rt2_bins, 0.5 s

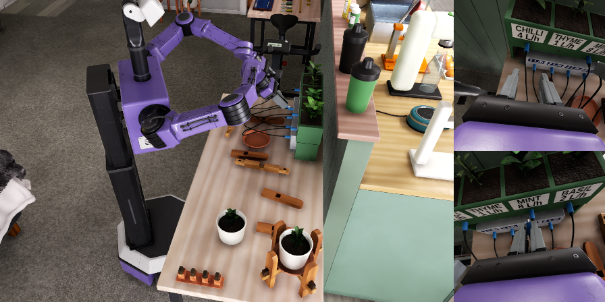R 611 -101 160, 64 -31 -71, -43 -90 0, 11. L 639 77 162, 66 -31 -68, -43 -90 0, 42. Base. Camera 49 -1292 1086, 18 71 -68, 97 -26 -1

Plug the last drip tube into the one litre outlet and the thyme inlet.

0 163 173 107 127 127 129 255 148 181 157 128 128 128 140 128 128 128
